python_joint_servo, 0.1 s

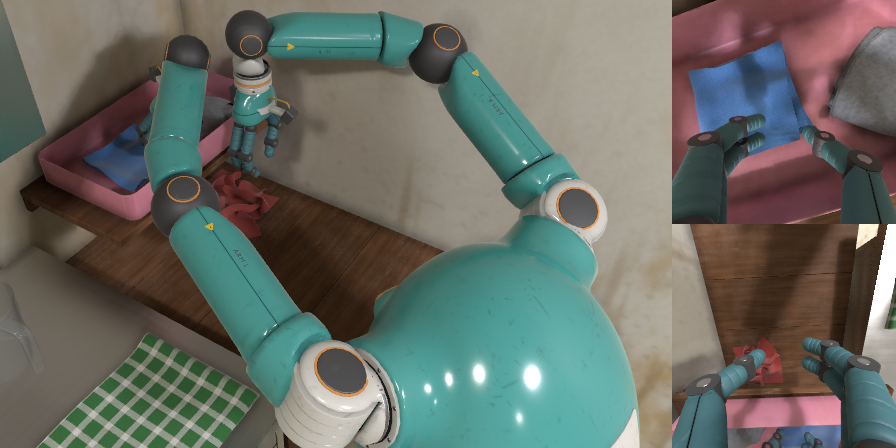R joints 134 36 -88 67 -61 96 131, 517 -3 1123, 0 0 -100, -31 95 0, 40, tips 0 -29 146, 12 28 147, -12 28 146. L joints 119 28 -71 41 -104 86 -55, 715 70 1084, 42 7 -91, -4 -99 -9, 41, tips 0 29 146, 12 -28 147, -12 -28 146. Torso joints 442. Base. Camera -271 527 1848, 54 -49 -68, -66 -75 2
right.servo_j([2.336, 0.636, -1.531, 1.177, -1.065, 1.672, 2.292])
right.gripper.move(0.040)
right.move_thumb(0.000, -0.029, 0.146)
right.move_index(0.012, 0.028, 0.147)
right.move_middle(-0.012, 0.028, 0.146)
left.servo_j([2.069, 0.488, -1.234, 0.722, -1.814, 1.499, -0.957])
left.gripper.move(0.041)
left.move_thumb(0.000, 0.029, 0.146)
left.move_index(0.012, -0.028, 0.147)
left.move_middle(-0.012, -0.028, 0.146)
torso.move(0.442)
base.move(0.000, 0.000, 0.000)

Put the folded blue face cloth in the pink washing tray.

right.move_thumb(0.000, -0.029, 0.145)
right.move_middle(-0.012, 0.029, 0.147)
left.servo_j([2.069, 0.486, -1.234, 0.720, -1.814, 1.498, -0.957])
left.move_middle(-0.012, -0.029, 0.146)
